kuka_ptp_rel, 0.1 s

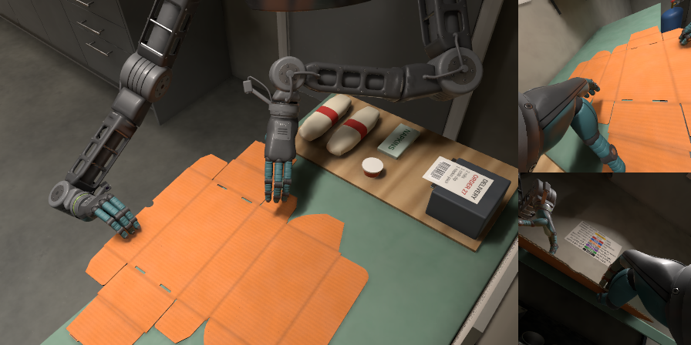R joints 19 29 19 35 124 -98 -114, 511 -421 827, 54 76 -37, 20 31 93, 13, tips 15 31 123, 20 59 125, 4 59 124, -12 61 123. L joints 47 11 -81 108 12 -91 86, 408 -113 867, -1 -14 -99, -100 4 0, 96, tips 15 30 112, 21 -124 113, 4 -124 114, -13 -124 110. Torso joints 354. Base. Camera 1075 -77 1608, -67 -6 -74, 0 100 -8

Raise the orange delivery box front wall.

R: GRIP(15.0)
R: SET_index({index_x 0.9, index_y -0.5, index_z -0.2})
